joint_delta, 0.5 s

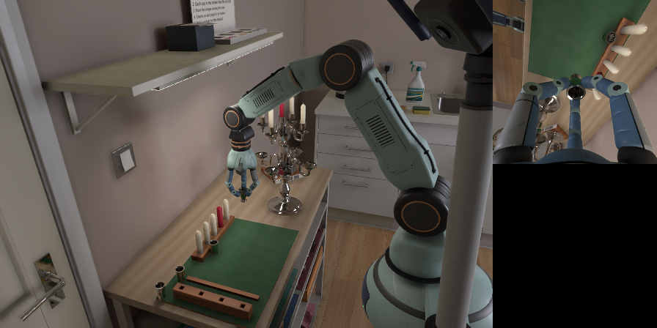R joints 10 23 96 3 56 -2, 496 -83 204, -1 3 -100, 98 -18 -1, 23, tips 0 -17 146, 17 10 146, -18 11 146. Torso joints 309. Base. Camera 82 816 775, 37 -82 -43, -92 -39 -4

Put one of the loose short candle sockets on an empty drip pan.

R618474447488581391485t500511495i484492492m515491492 B500500500
